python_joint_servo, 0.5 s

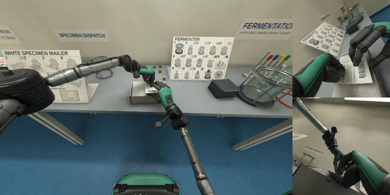R joints -1 0 -11 107 -64 18 73, 541 -36 926, 80 50 -33, 35 7 94, 30, tips 15 21 124, 21 67 125, 4 66 125, -12 65 122, -28 67 109. L joints 89 24 -92 69 108 -38 -31, 621 -24 907, 9 -17 -98, -44 88 -19, 0, tips 15 -46 122, 21 -54 126, 4 -49 124, -13 -51 122, -27 -53 109. Torso joints 244. Base. Head 0 40. Camera 137 1 1296, 68 0 -73, 0 -100 0
right.servo_j([-0.013, 0.001, -0.193, 1.866, -1.111, 0.319, 1.277])
right.gripper.move(0.030)
right.move_thumb(0.015, 0.021, 0.124)
right.move_index(0.021, 0.067, 0.125)
right.move_middle(0.004, 0.066, 0.125)
right.move_ring(-0.012, 0.065, 0.122)
right.move_little(-0.028, 0.067, 0.109)
left.servo_j([1.555, 0.425, -1.601, 1.197, 1.884, -0.670, -0.547])
left.gripper.move(0.000)
left.move_thumb(0.015, -0.046, 0.122)
left.move_index(0.021, -0.054, 0.126)
left.move_middle(0.004, -0.049, 0.124)
left.move_ring(-0.013, -0.051, 0.122)
left.move_little(-0.027, -0.053, 0.109)
torso.move(0.244)
base.move(0.000, 0.000, 0.000)
head.move(0.000, 0.698)

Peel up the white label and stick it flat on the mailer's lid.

right.servo_j([-0.047, 0.043, -0.198, 1.907, -1.055, 0.305, 1.251])
right.gripper.move(0.033)
right.move_thumb(0.015, 0.018, 0.123)
right.move_index(0.021, 0.068, 0.125)
right.move_middle(0.004, 0.067, 0.125)
right.move_ring(-0.012, 0.068, 0.122)
right.move_little(-0.027, 0.070, 0.109)
left.servo_j([1.550, 0.421, -1.605, 1.191, 1.882, -0.669, -0.548])
left.move_thumb(0.016, -0.056, 0.118)
left.move_index(0.020, -0.045, 0.123)
left.move_middle(0.004, -0.047, 0.123)
torso.move(0.243)
